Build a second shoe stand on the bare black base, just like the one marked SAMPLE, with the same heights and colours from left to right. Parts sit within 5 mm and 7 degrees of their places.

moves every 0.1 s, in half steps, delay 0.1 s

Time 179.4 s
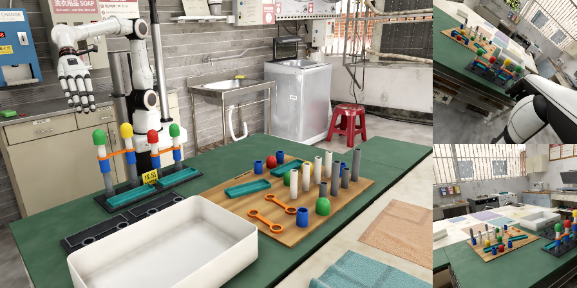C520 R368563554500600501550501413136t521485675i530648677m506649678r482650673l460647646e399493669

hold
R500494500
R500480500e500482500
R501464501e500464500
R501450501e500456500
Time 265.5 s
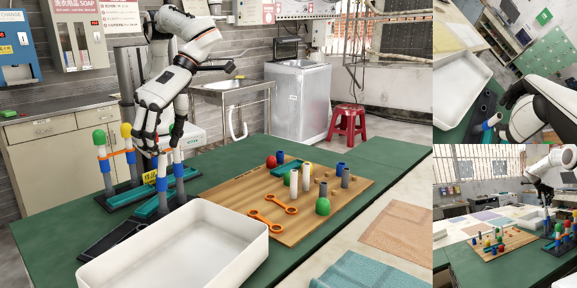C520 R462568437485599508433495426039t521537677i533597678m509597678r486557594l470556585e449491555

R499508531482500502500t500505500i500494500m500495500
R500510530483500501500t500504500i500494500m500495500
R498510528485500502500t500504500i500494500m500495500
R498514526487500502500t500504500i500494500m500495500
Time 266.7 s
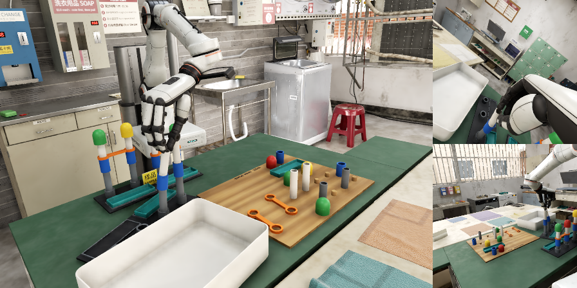C520 R462570443482597483434476429004t521555677i535583678m509578678r486557594l470556585e445483568

Rt500505500i499495500m500495500
R489554506515502498500i499493500
R485554502517502496500t500501499i499497499m500499499
R482554502518502492500t500505498i498495498m500498498r500500498l500500499
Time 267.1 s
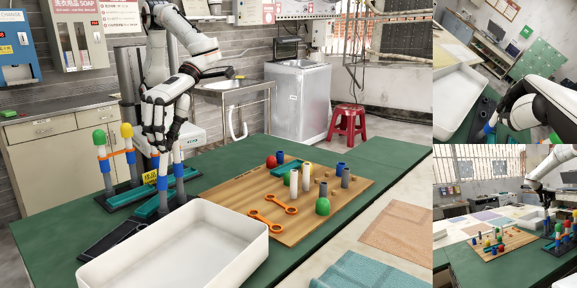C520 R461570443484597484434477429000t521558677i535582679m509574678r486557594l470556585e445483568

R480554501518502492500t501508497i498494498m499496498r500500496l501500496
R480552501518502492500t501510497i498493498m499496498r500500496l501501496
R483552501519500491500t501509497r500500496l501501496
R483552501519500491500r500500496l501501496
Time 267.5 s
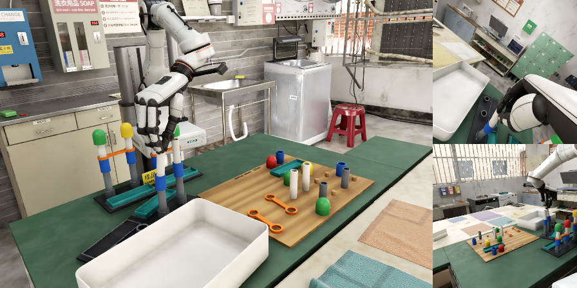C520 R459570441490599487433484428000t521559676i534583678m508573677r486557589l470556580e443483568

R482552499518502492500r500501496
R485554502517502494500r500501496l500501497
R487558505515502495500r500501496l500501497
R490560505515502495500
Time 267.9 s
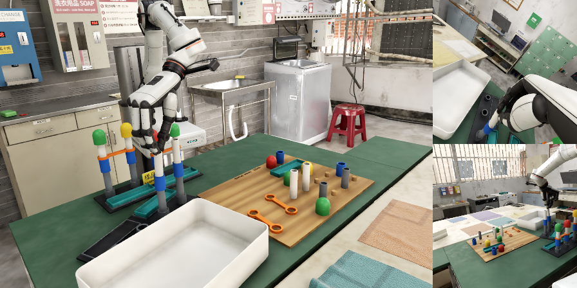C520 R457570440495599490432489427000t521559676i534582678m508573677r486558584l470558576e442483567

Rr499501497l500501497
hold
Rr500502498l500501498
hold
R498550509r500502499
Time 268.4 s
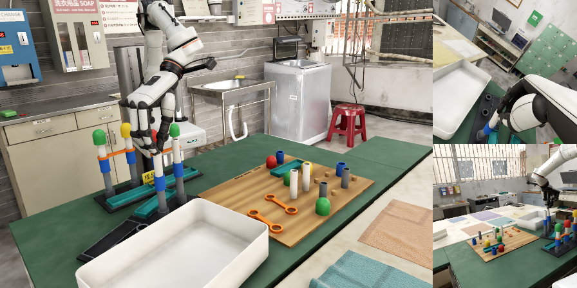C520 R456570440496599491432491428000t521559676i534582678m508573677r486560580l469559573e441483567

R497530506
R497510503
R497492500
R497474500
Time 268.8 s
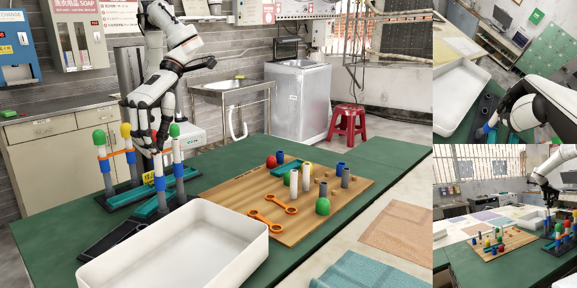C520 R456569440496600495431494428000t521560676i533581678m508573677r486560580l469559572e441484566

R497462500r499501499
R497468503
hold
R499498501
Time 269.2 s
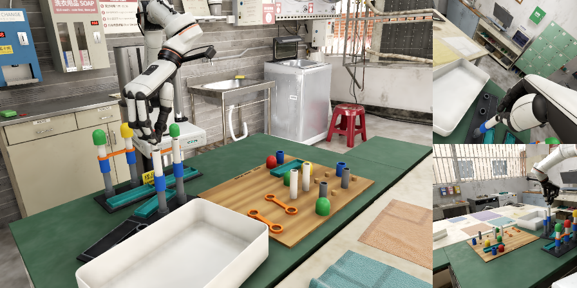C520 R456563440496600497431495427000t521561676i533577677m508573677r485561579l469559572e441484566

hold
R499498501
hold
Rt501503499i500501500m500498499r500501498l500501499
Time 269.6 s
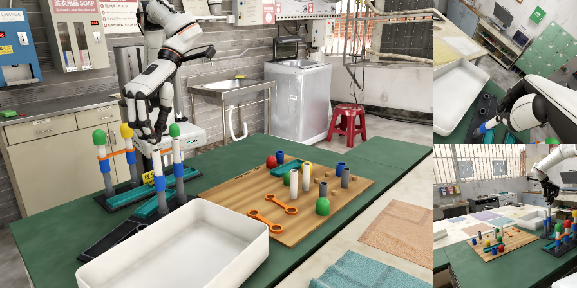C520 R456563440496600497431495427000t521561676i533577677m508573677r485561579l469559572e441484566

Rt500501500i501502501m500499500r500500501l501500501
Rr500499503l501498503
Rr500498505l501498504
Ri500499500l500499504
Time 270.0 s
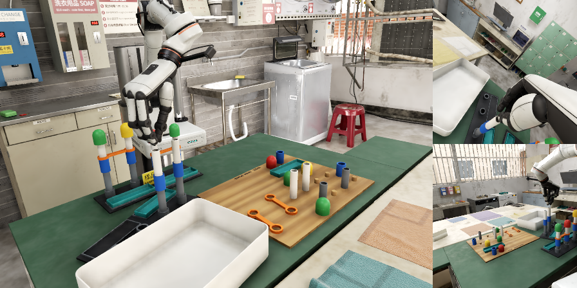C520 R456563440496600497431495427000t521560676i534579678m509574678r486560582l469558575e441484566

Rm500498499r500499503l500499503
Rl501499502
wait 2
Ri500501500
Rt499490502i500514503m499494495
Rt500471505i499534506m498482473r500499502l501500501
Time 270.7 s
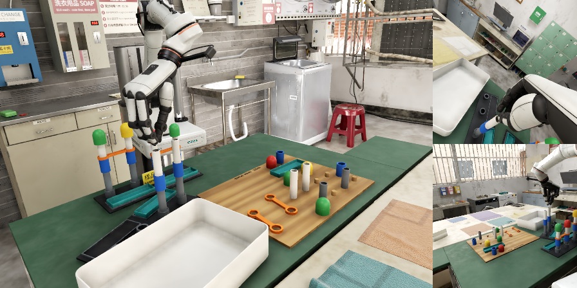C520 R456563440496600497431495427000t521560676i534579678m509574677r486559586l469557578e441484566

Rt498452504i493547503m499482448r500500503l501500502
Rt501442498i491545497m501497441r500500503l501499505
Rt502463496i492533493m502505464r500500503l500499506
Rt501474494i494519494r500500503l500499504
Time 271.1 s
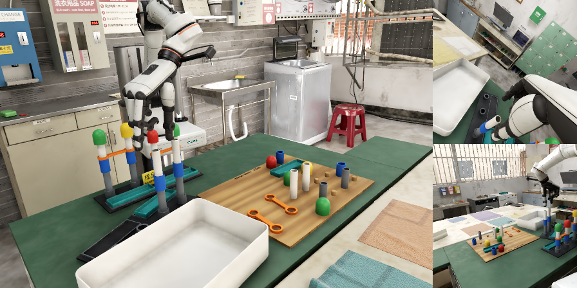C520 R456563440496600497431495427074t521501679i526636680m508558614r486558589l470556582e441484566

Ri497509497m500503495r500500503
hold
Rr500499502
hold
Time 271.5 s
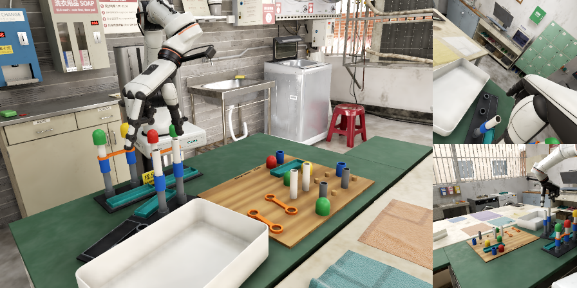C520 R456563440496600497431495427099t521484675i522648677m508562606r486558592l470555584e441484566

hold
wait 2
R524498498t500505501i500499500
R549502494500498500500t500513502i499494502
R570524491t500517501i499489501
